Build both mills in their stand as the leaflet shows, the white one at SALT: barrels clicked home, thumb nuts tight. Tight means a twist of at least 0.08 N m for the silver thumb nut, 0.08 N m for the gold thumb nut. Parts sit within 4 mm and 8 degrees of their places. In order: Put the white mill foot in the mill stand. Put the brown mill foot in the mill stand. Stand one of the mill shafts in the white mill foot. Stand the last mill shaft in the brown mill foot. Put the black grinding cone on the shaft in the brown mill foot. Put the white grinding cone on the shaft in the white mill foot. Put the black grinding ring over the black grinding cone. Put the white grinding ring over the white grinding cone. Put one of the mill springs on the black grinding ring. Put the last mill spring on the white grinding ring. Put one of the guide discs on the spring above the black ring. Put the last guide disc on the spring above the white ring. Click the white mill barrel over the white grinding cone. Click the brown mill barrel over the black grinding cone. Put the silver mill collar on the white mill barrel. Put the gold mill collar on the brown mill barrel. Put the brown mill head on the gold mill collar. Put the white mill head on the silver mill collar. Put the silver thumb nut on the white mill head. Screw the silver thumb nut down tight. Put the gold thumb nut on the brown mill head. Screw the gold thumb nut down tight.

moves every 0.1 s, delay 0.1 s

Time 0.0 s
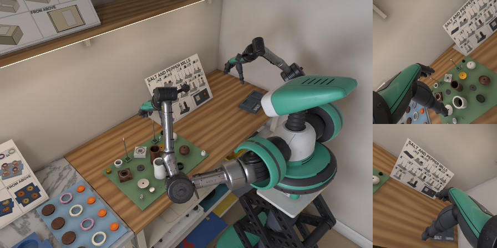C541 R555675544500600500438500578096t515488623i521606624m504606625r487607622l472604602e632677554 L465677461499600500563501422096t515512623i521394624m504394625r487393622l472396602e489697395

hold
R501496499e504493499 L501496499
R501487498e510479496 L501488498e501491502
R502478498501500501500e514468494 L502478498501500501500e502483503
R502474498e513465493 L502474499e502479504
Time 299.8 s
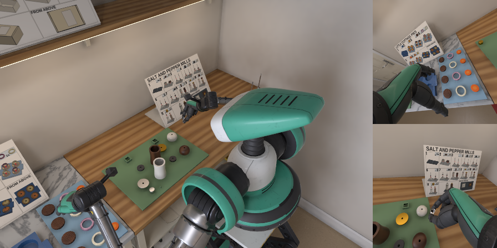C541 R495711510456590492481500598003t515532624i516557625m507543569r490541561l479540555e596697514 L412696368499600500588501453096t515512623i521394624m504394625r487393622l472396602e469713316

R538492542500520499500
R539493541500520500500
R540493539500519500500
R541493538500519499500e529482493
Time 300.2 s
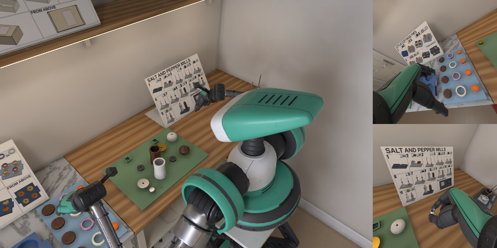C541 R509709526456590502506500600003t515532624i516557625m507543569r490541561l479540555e609692512 L412696368499600500588501453096t515512623i521394624m504394625r487393622l472396602e469713316

R543493537501519499500e526480492
R544493535501519499500e528480490
R545494533500519500500
R546493532500519500500
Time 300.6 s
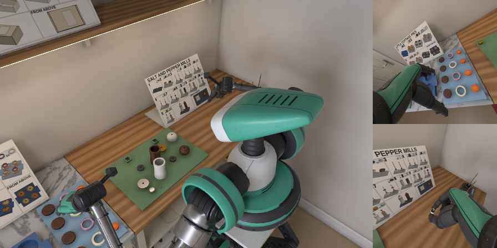C541 R529705544459590516536500593003t515532624i516557625m507543569r490541561l479540555e621684509 L412696368499600500588501453096t515512623i521394624m504394625r487393622l472396602e470713316

R547495531500519499500
R547495530500519499500
R547495530500519500500
R547495530500519500500
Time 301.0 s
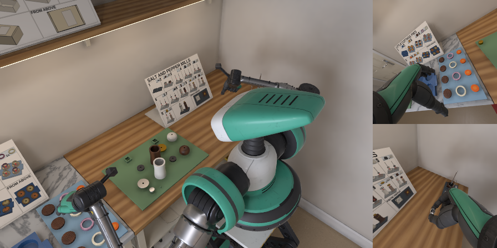C541 R549703557465590526560500580003t515532624i516557625m507543569r490541561l479540555e631676503 L412696368499600500588501453096t515512623i521394624m504394625r487393622l472396602e470713316

R547495530500519499500
R547495530500519499500
R547495530501519499500
R547495530501519499500e503498497
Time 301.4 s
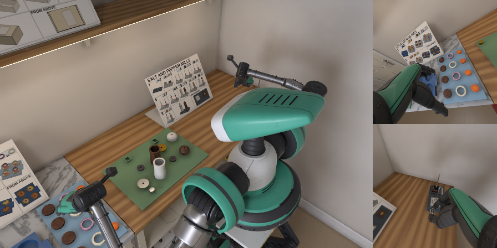C541 R569701570473590535580500560003t515532624i516557625m507543569r490541561l479540555e636670499 L412696368499600500588501453096t515512623i521394624m504394625r487393622l472396602e470713316

R547495530500519500500e500502500
R547496530500518500500e498506503
R544498528500517499500e496506504
R531507520501513499500
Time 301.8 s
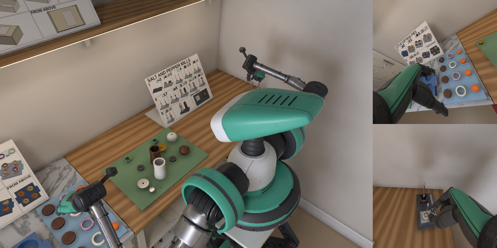C541 R589700583483590540593501537003t515532624i516557625m507543569r490541561l479540555e637670498 L412696368499600500588501453096t515512623i521394624m504394625r487393622l472396602e469713316

R516515510501507499500
R505511504
R501504501500501500500
hold
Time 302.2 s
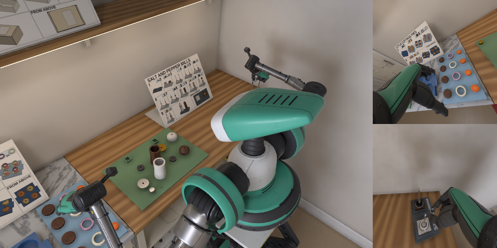C541 R596704588488590542596500529003t515532624i516557625m507543569r490541561l479540555e636671499 L412696368499600500588501453096t515512623i521394624m504394625r487393622l472396602e470713316

hold
hold
R498501504
R496503508
R495504510
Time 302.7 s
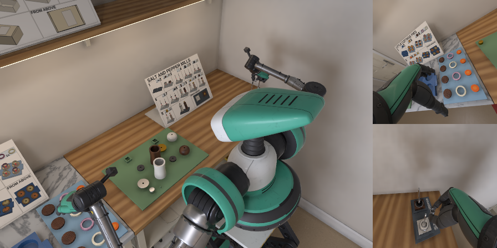C541 R596704588488590542596500528003t515532624i516557625m507543569r490541561l479540555e635672500 L412696368499600500588501453096t515512623i521394624m504394625r487393622l472396602e470713316

R495503509
R497503506
R500504502
R500506500
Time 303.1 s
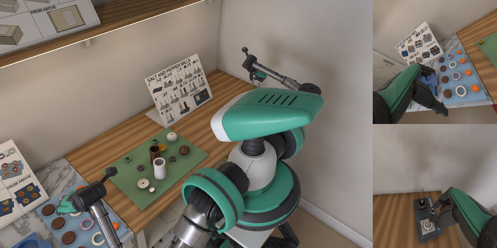C541 R594706592488590542596500528003t515532624i516557625m507543569r490541561l479540555e632675502 L412696369499600500588501453096t515512623i521394624m504394625r487393622l472396602e470713316

R500508499
R500512500
R500516500
R500525500
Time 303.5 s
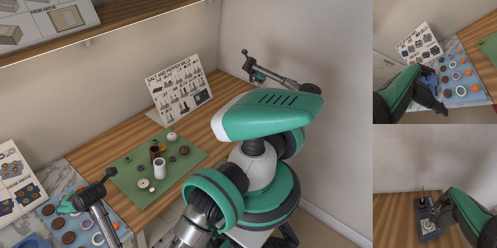C541 R594708592488590542596500528003t515532624i516557625m507543569r490541561l479540555e632675502 L412696368499600500588501453096t515512623i521394624m504394625r487393622l472396602e470713316

R500533499
R501536500
R501536500
R500536500
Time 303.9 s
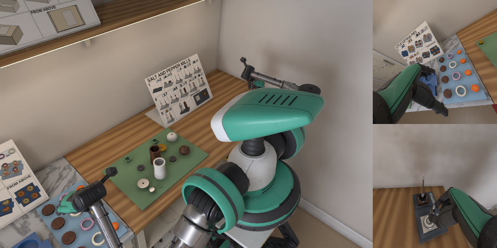C541 R594722592488590542596500528003t515532624i516557625m507543569r490541561l479540555e633676502 L412696368499600500588501453096t515512623i521394624m504394625r487393622l472396602e470713316

R500535500
R500525499
R500513499
R500507500
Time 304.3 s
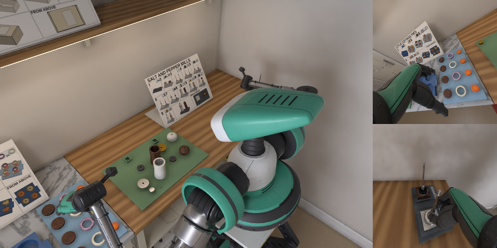C541 R594736592488590542596500528003t515532624i516557625m507543569r490541561l479540555e632678503 L412696368499600500588501453096t515512623i521394624m504394625r487393622l472396602e470713316

R500506500
R500504500
hold
hold
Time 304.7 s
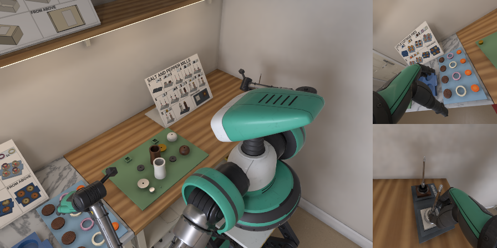C541 R594738592488590542596500528003t515532624i516557625m507543569r490541561l479540555e631679503 L412696368499600500588501453096t515512623i521394624m504394625r487393622l472396602e470713316

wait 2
Rt500502500i500499500
Rt500499500i500499500
Ri500501500
Rt500498500i500502500
Rt500498500i500503500
Rt500497500i499503500
Rt500494500i499509500m500500502r500500502l500500502
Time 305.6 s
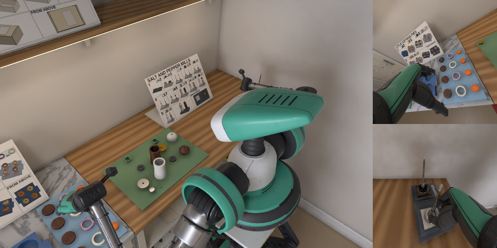C541 R594738592488590542596500528007t515529624i516559626m507543569r490541561l479540555e631679503 L412696368499600500588501453096t515512623i521394624m504394625r487393622l472396602e470713316

Rt500496500i499509500l500499502
Rt500499500m500500502r500499503l500499503
Rm499500502r500500502
Rm499500502r500500502l500500502
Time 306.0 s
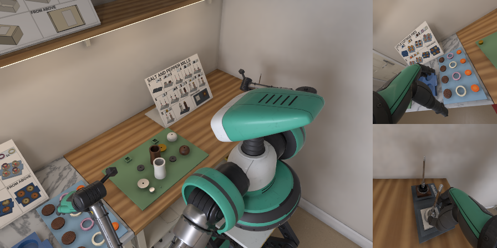C541 R594738592488590542596500528015t515525624i515568626m507543572r490540564l479539558e631679503 L412696368499600500588501453096t515512623i521394624m504394625r487393622l472396602e470713316

Rm500500502
R500493500m500500502
R500482500
R500467500
R501453500
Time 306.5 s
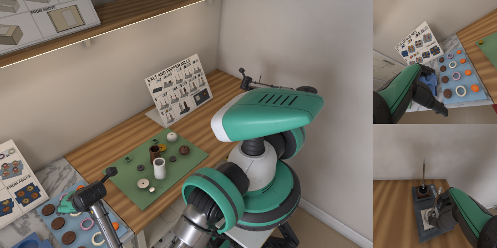C541 R594735592488590542596500528015t515526624i515569626m506543574r490541565l478539559e632678503 L412696368499600500588501453096t515512623i521394624m504394625r487393622l472396602e470713316

R498445499500499500500
R495443499500497500500
R488447499500493500500
R479454498500488500500
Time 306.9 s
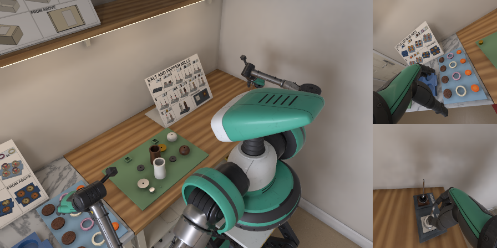C541 R593714592487590542595500530015t515526624i515569626m506543574r490541565l478539559e633675502 L412696368499600500588501453096t515512623i521394624m504394625r487393622l472396602e470713316

R471466497500484499500
R467480497499482499500
R466493497499481500500
R466500497500480500500
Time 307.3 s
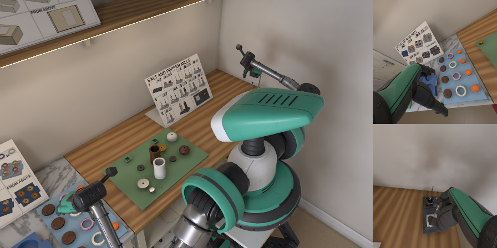C541 R582699590479590538587499549015t515526624i515569626m506543574r490541565l478539559e631676503 L412696368499600500588501453096t515512623i521394624m504394625r487393622l472396602e470713316

R466502497500480500500
R466502496499481500500
R466502496499481500500
R466503497500481500500
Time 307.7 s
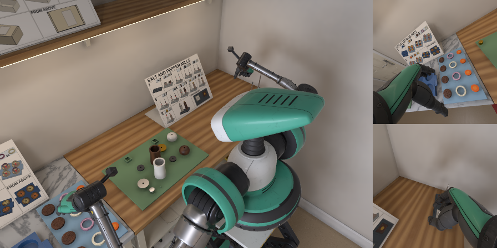C541 R567699589470591530570500572015t515526624i515569626m506543574r490541565l478539559e629677505 L412696368499600500588501453096t515512623i521394624m504394625r487393622l472396602e470713316

R465503497500480501500
R465503497500480501500
R466502497500481500500
R466502496500481500500
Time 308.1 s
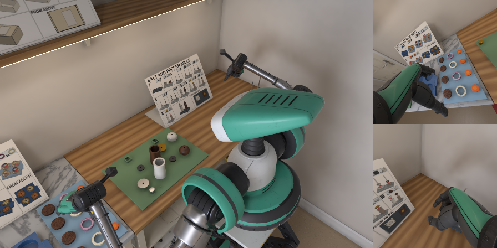C541 R552700587463591520546500589015t515526624i515569626m506543574r490541565l478539559e625681507 L412696368499600500588501453096t515512623i521394624m504394625r487393622l472396602e470713316

R465502496500481500500
R465502497500481500500
R465502497500481500500e482507508
R465503497500481500500
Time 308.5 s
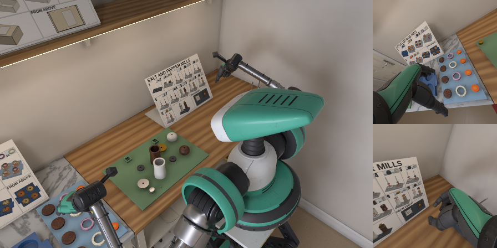C541 R537701585460591509520500598015t515526624i515569626m506543574r490541565l478539559e619685510 L412696368499600500588501453096t515512623i521394624m504394625r487393622l472396602e470713316

R465503496500481500500
R465503496500481500500
R467503494500481500500
R468503493500481500500
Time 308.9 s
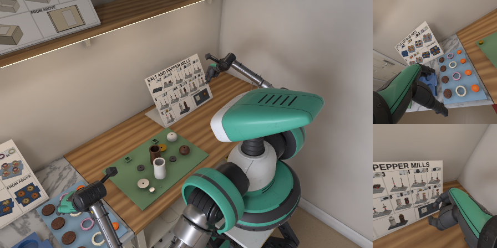C541 R522702583460591497492500600015t515526624i515569626m506543574r490541565l478539559e610688513 L412696368499600500588501453096t515512623i521394624m504394625r487393622l472396602e469713316

R469503491500481500500
R470503489500481500500
R471504488501481500500
R472503486501481500500
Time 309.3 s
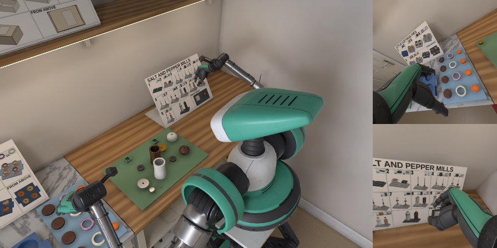C541 R509704579463592486465500594015t515526624i515569626m506543574r490541565l478539559e600691515 L412696368499600500588501453096t515512623i521394624m504394625r487393622l472396602e469713316

R474503484500481500500
R475504482500481500500
R477504481500481500500
R478505479500480500500
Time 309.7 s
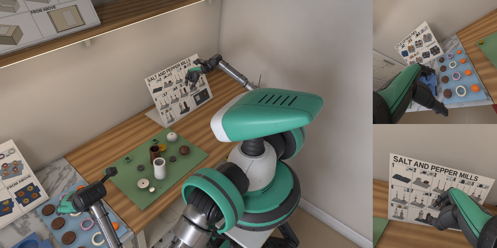C541 R498706572469592477440500580015t515526624i515569626m506543574r490541565l478539559e591692516 L412696368499600500588501453096t515512623i521394624m504394625r487393622l472396602e469713316

R479505477500480500500
R480505475501481500500
R481504473501481500500e485499500
R482505472500481500500
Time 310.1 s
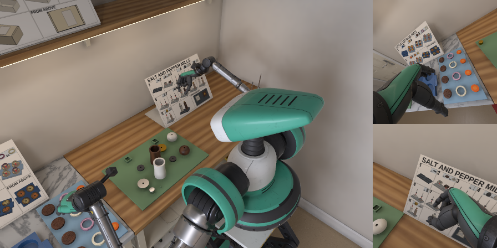C541 R489708562477592470420500560015t515526624i515569626m506543574r490541565l478539559e584693515 L412696368499600500588501453096t515512623i521394624m504394625r487393622l472396602e469713316

R484505470500481500500
R485506468500481499500
R485505468500481500500
R486506468500481500500
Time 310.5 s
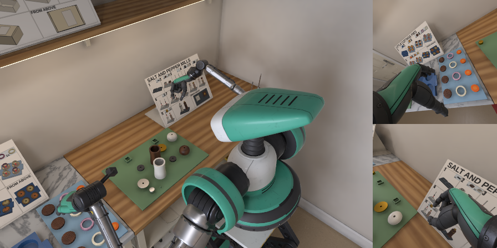C541 R483710549487593465406500535015t515526624i515569626m506543574r490541565l478539559e578694515 L412696368499600500588501453096t515512623i521394624m504394625r487393622l472396602e469713316

R486506467500481500500
R485506467500481500500
R485505467500481500500
R486506467500481500500
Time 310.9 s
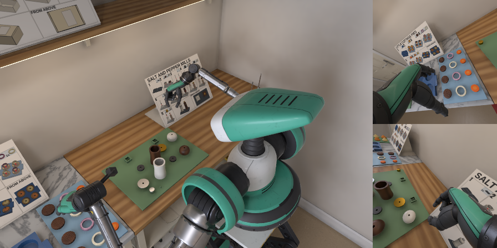C541 R477713535497593463400500508015t515526624i515569626m506543574r490541565l478539559e571695513 L412696368499600500588501453096t515512623i521394624m504394625r487393622l472396602e469713316

R486505467501480500500
R486505467501480500500
R485505467500481500500
R485506467500481500500
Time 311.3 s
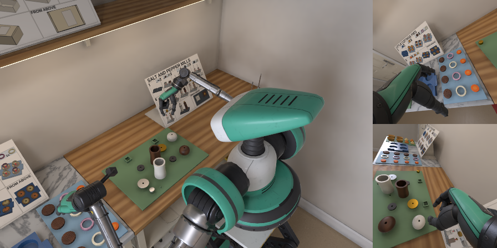C541 R471715522507593465402500479015t515526624i515569626m506543574r490541565l478539559e562696510 L412696368499600500588501453096t515512623i521394624m504394625r487393622l472396602e469713316

R485506467500481500500
R486506466500481501500
R486505466500481501500e476494488
R486506467501481500500
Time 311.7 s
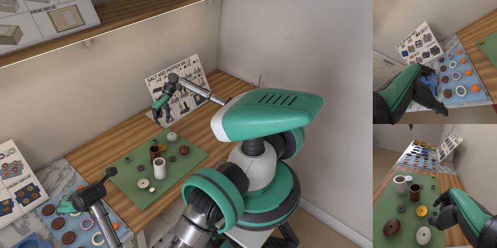C541 R465718508516594469412500453015t515526624i515569626m506543574r490541565l478539559e551695505 L412696368499600500588501453096t515512623i521394624m504394625r487393622l472396602e469713316

R486505467501481500500
R486506466500481500500
R489504474500486500500
R495502487500493500500
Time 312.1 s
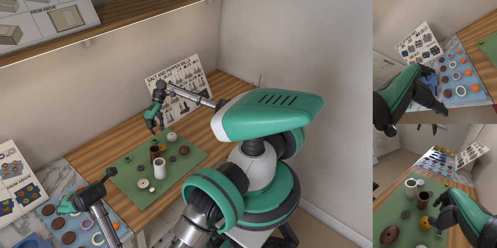C541 R461720496523594475426500433015t515526624i515569626m506543574r490541565l478539559e540692498 L412696368499600500588501453096t515512623i521394624m504394625r487393622l472396602e469713316

hold
R501499501
hold
hold
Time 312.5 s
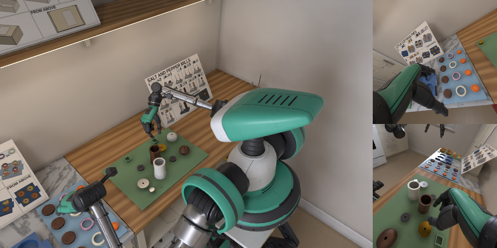C541 R459721491526594477433500426015t515526624i515569626m506543574r490541565l478539559e537691495 L412696368499600500588501453096t515512623i521394624m504394625r487393622l472396602e469713316

R497501494500497501500
R495502489500494501500
R497501491500495500500
R499500496
